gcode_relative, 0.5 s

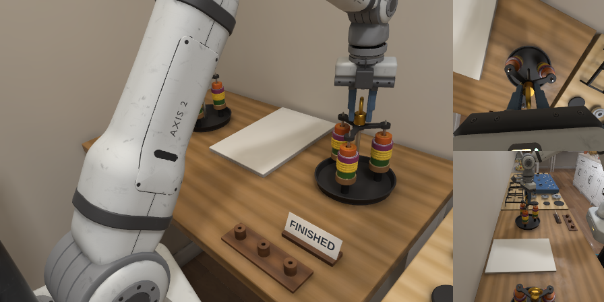R 633 123 1041, 0 0 -100, 62 -78 0, 24. Base. Camera 72 -319 1393, 39 76 -52, 85 -52 -11

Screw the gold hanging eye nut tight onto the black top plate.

G91 G1 X0.0 Y0.0 Z0.0 A0.0 B0.0 C-10.3 S51.6
